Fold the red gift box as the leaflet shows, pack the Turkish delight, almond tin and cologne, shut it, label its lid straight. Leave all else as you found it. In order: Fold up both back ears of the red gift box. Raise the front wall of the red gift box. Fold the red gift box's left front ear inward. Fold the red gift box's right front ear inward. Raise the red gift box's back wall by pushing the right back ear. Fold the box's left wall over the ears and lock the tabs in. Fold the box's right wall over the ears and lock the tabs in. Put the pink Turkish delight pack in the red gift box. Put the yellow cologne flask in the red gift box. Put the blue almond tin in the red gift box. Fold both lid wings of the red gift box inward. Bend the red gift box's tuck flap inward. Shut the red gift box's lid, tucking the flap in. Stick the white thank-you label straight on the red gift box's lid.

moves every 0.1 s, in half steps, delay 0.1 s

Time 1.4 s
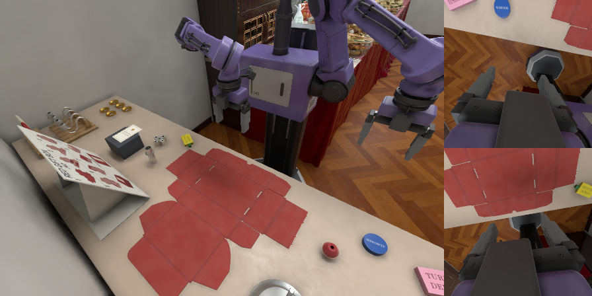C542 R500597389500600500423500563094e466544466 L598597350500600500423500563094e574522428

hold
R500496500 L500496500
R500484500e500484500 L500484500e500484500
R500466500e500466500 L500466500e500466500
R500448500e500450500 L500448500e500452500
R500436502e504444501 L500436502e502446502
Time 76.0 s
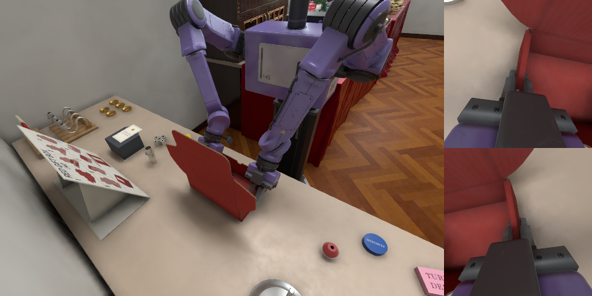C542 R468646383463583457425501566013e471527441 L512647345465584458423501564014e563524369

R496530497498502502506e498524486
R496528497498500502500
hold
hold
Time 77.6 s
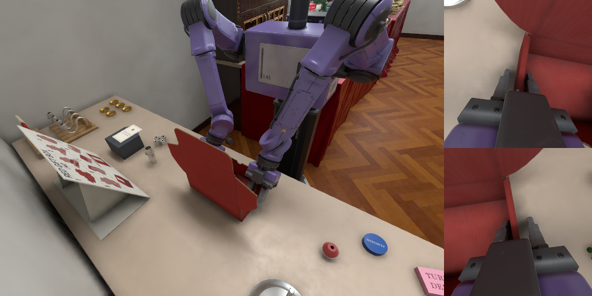C542 R466647384454582467426484565040e480526435 L512644345464583457424501565034e564522370

R492494497495500505494 L503432505
R498480486485498492500 L508420503
R507464479475498478500 L519416495500502498540
R514444486477498478500 L555430470503514492540
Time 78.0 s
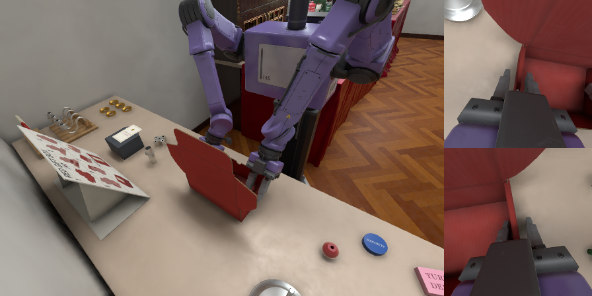C542 R466644382458582462425492565034e477524439 L513631344463582457424500565034e570511378

R516426502486498488500 L597452446507528483540
R510414512 L633478425508538477540
R505410521502500498500 L648494415510542475540
R490422549514500490500 L646504419508540477540
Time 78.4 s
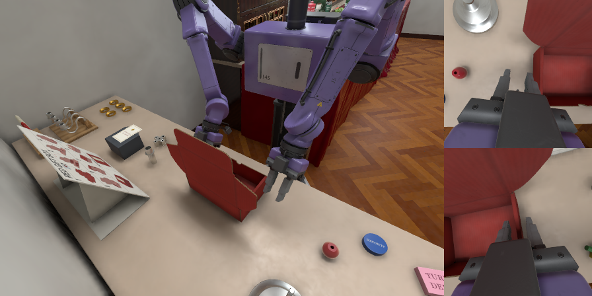C542 R468630384463582457424500565034e476513449 L532624334465588467438505579053e585503377

R478434578525500480500e518432594 L637506426508538477532
R470446607533500471500e458462631 L634506427508538477500
R468452629538500465500e408498666 L642504420508540475500
R470462643542498462500e394530678 L651504414508542473500e537516469
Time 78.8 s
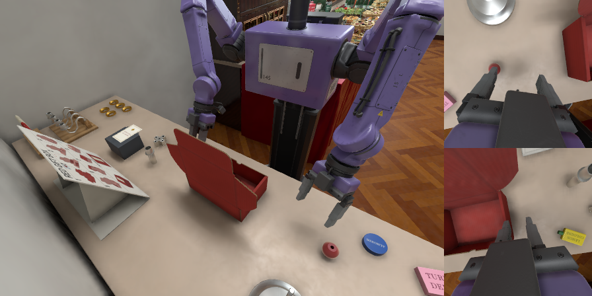C542 R463619400474592471424499565034e472505470 L556625321471593479460507591085e597504371

R471464647544496460500e414544667 L657504411506542473500e534522465
R480470634542496464500e445544637 L662504409506542473500
R483472613535498469500e469534600 L662506407506542473500
R490480579526498478500 L664506406508544473500
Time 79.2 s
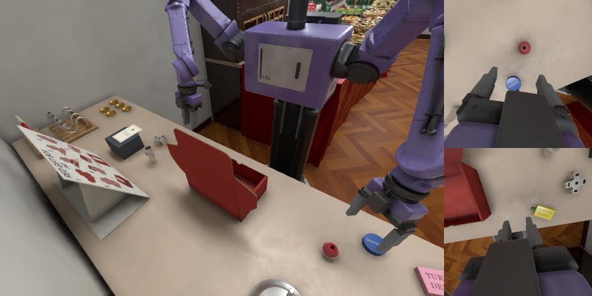C542 R459613423494600493423500564034e461512496 L583625306481598490486507599085e604508365

R493490543 L662504405508544471500
R497498518 L658512409506544473500
R499500506504500499500 L649526413506542473500
L620548431505532479500
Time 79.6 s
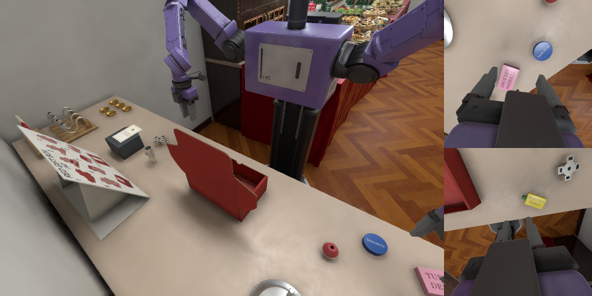C542 R458612428500600499423501563034e460513500 L610627291495600498513502599085e612518355

L576564455502518486500
L534562477
L510540489
R498502502 L501516496
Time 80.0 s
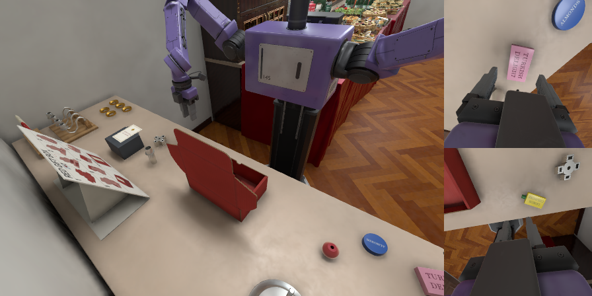C542 R458611428500600500422500563034e460513500 L620637285500600500521500598085e614527349

hold
hold
hold
hold
hold
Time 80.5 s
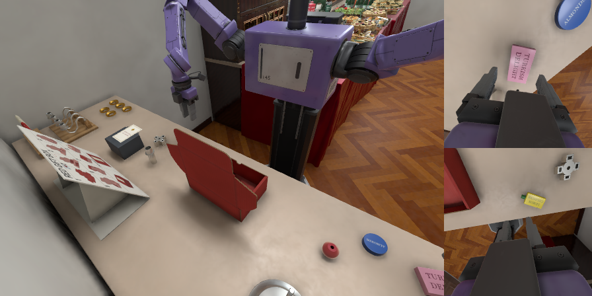C542 R458612428500600500423500563034e460513500 L619637285500600500521500598085e614528349

L500498502
R502498502 L501498504
hold
hold
hold
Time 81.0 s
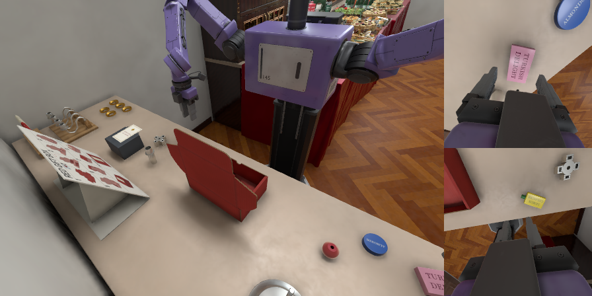C542 R458611429500600500423500563034e460513500 L620637285500600500520500598085e614527349

hold
L498526502500502500494
L493554503502504500500e493532483
L495570505e491544476
L498568502500502500494
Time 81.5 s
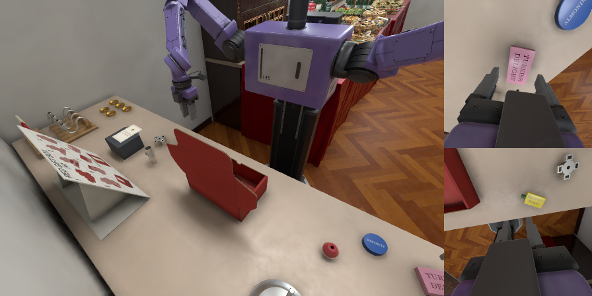C542 R458611429500600500423500563034e460513500 L619642286500600500522500598079e613532346

L500548500
L500528502500500500494
R500500502
L500504502500500500494
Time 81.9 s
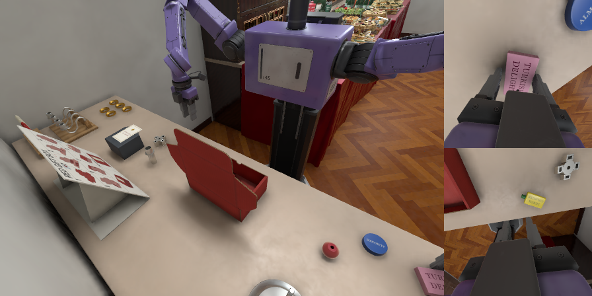C542 R458611428500600500423500563034e460513500 L619650286500600500522500597067e613536345

hold
L500500500500500500494
hold
L500500500500500500494
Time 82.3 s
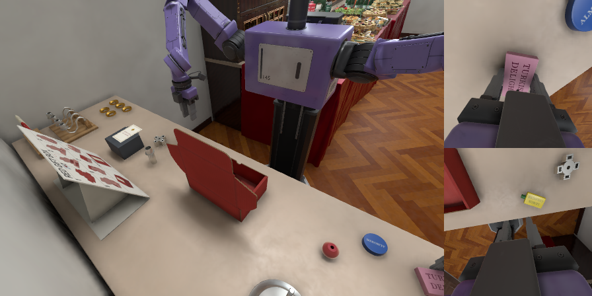C542 R458611429500600500423500563034e460513500 L619651286500600500522500597056e613536344

hold
L500500500500500500494
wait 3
Le524500504
Le538502504
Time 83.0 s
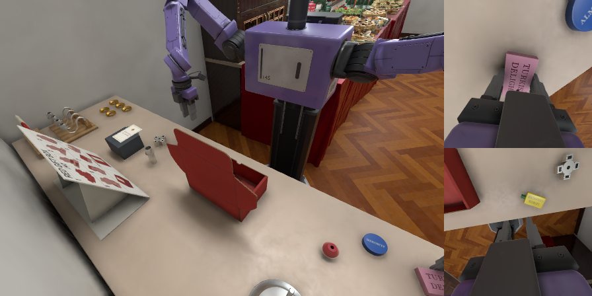C542 R458611429500600500423500563034e460513500 L619651286501600500522500597055e614536345

Le548504505
L500486500
L500458500e528474518
L485424506500498500500e510446530
